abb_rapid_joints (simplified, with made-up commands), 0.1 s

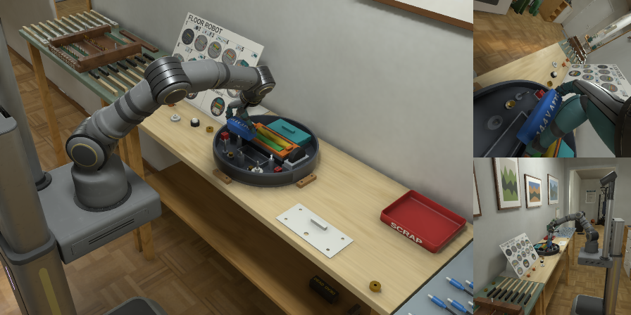R joints 50 44 49 86 4 61 -105, 516 -23 121, 14 -5 -99, 0 100 -5, 81, tips 12 -17 100, 18 93 102, 4 92 104. Torso joints 558. Base. Camera -317 -985 922, 52 62 -59, 76 -65 1
MoveAbsJ [49.6,43.5,49.1,86.4,4.3,61.0,-104.8], v10, fine, tool0;
g_MoveTo 80.6;
Set_thumb [12.4,-16.6,100.4];
Set_index [17.6,92.7,102.2];
Set_middle [3.5,92.0,104.4];
Set_torso [557.8];
Set_base [0.0,0.0,0.0];

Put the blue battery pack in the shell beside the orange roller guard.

MoveAbsJ [50.3,49.9,45.9,81.0,1.4,62.0,-109.6], v300, fine, tool0;
Set_thumb [10.8,-5.3,103.5];
Set_index [17.4,79.9,105.9];
Set_middle [3.6,83.9,105.4];
Set_base [0.0,0.1,0.0];
